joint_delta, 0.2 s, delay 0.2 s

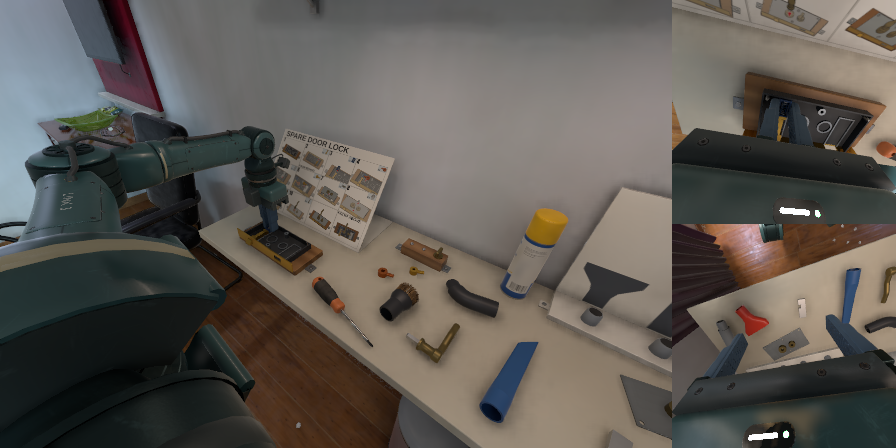R joints 110 42 -89 112 -70 98 -109, 388 -149 207, 0 0 -100, 0 100 0, 110. L joints 90 85 -97 78 92 -82 -3, 392 590 37, 1 -1 -100, 8 -100 1, 14. Torso joints 254. Base. Head 45 35. Camera 90 60 453, 58 57 -58, 70 -71 0

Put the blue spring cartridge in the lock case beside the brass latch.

R500493499493501502500500 L472493485489510538494486 T499 B500500500
